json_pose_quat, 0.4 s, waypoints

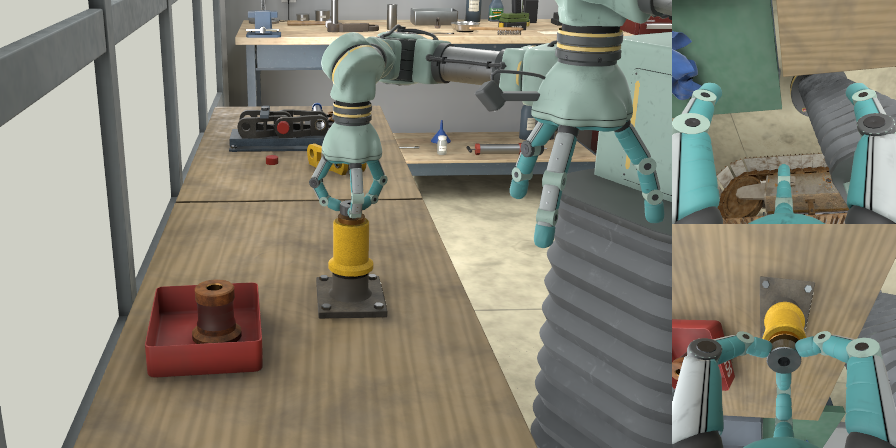R 395 -361 1004, 1 0 -100, -65 76 0, 29, tips 0 -23 131, 20 11 132, -20 11 131. L 421 152 1172, 0 0 -100, 0 -100 0, 142, tips 0 82 147, 71 -41 147, -71 -41 147. Base. Camera 1002 746 1448, -44 -83 -34, -89 46 0
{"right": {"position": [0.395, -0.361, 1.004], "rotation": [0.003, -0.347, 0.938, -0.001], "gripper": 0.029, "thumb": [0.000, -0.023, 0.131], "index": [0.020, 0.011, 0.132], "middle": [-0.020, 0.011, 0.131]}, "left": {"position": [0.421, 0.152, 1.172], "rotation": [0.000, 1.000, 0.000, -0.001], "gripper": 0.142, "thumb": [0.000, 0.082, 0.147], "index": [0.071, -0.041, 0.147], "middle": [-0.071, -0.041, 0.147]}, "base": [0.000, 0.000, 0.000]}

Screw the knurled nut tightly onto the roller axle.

{"right": {"position": [0.394, -0.361, 1.004], "rotation": [0.000, 0.230, 0.973, 0.001], "gripper": 0.014, "thumb": [0.000, -0.013, 0.126], "index": [0.005, 0.004, 0.122], "middle": [-0.006, 0.003, 0.122]}, "left": {"position": [0.421, 0.152, 1.173]}}
